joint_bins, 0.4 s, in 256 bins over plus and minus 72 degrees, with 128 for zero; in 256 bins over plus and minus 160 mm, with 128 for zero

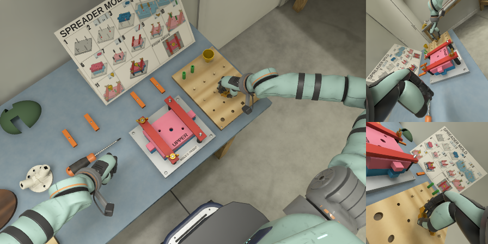R joints 17 80 -34 116 62 -49 50, 433 -355 47, 2 0 -100, 98 21 2, 10, tips 13 28 104, 18 51 105, 3 50 105. L joints 109 60 -117 118 81 -22 38, 433 86 145, 0 0 -100, -52 86 0, 0, tips 18 -37 68, 14 -40 105, 5 -37 62. Torso joints 299. Base. Camera 191 33 959, 27 -22 -94, -64 -77 0

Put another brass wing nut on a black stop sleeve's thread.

155 113 117 122 148 114 108 0 128 128 127 128 127 127 128 128 128 128 128 128 128 128 128 128 0 128 128 128 128 128 128 128 128 128 128 128 128 128
